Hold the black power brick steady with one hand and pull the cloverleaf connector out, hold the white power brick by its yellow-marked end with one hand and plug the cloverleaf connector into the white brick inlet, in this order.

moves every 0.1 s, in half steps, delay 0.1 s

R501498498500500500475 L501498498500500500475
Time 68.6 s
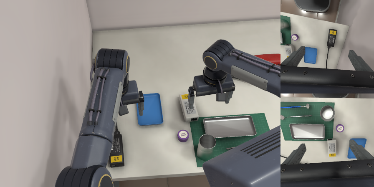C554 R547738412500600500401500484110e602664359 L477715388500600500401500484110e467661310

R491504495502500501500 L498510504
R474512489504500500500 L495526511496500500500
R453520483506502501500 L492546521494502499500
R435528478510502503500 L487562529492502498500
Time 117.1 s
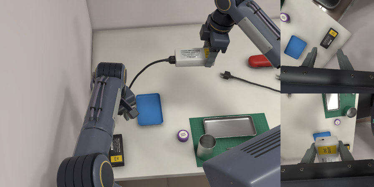C554 R545702432483599499505500400052e601677379 L473733393500600500417500444050e467661315

R528486503500466500500
R524494501502462501500
R517502497501460503500
R513506496499458502500
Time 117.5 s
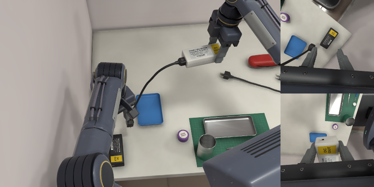C554 R550700433484599496530500405052e602678380 L473733393500600500417500444050e467661315

R507508495499458502500
R503512495499458502500e494504504
R501514494499458502500e493500501
R499512493501458503500e494502504
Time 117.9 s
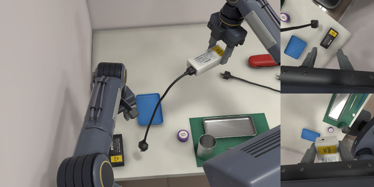C554 R551703432486599490558500419052e601679381 L473733393500600500417500444050e467661315

R496516491501456503500e496504507
R495528493500458500500
R494540495500462500500
R493556496499468502500
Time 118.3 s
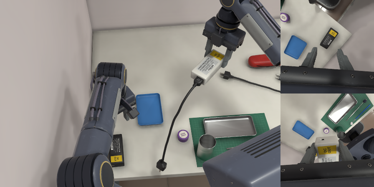C554 R550709431490599488580500441052e602680382 L473733393500600500417500444050e467661315

R494572499497474501500
R496584504497482501500
R495592509499490502500
R495590513499492502500
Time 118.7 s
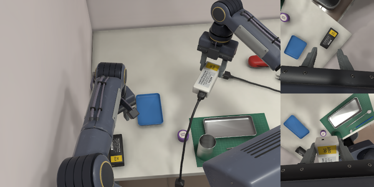C554 R548727433492599486590501456052e606683384 L473733393500600500417500444050e467661315

R495592515499492502500
R494590521499490502500
R494586526499490502500
R491584531497488501500
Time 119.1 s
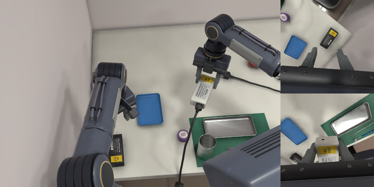C554 R547745437493599486592501461052e606690390 L473733393500600500417500444050e467661315

R490580538497486501500e478556543
R487574543499486502500e472560542
R487570547500486500500e465560538
R486562549500484500500
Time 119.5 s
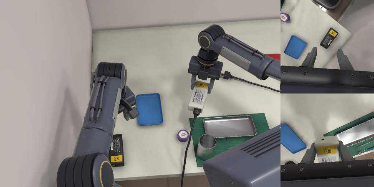C554 R545762445494599484595501470052e601701398 L473733393499600500417500444050e467661315

R488554550500484500500
R490550546500486500500
R489546539502486501500
R492542534502488501500
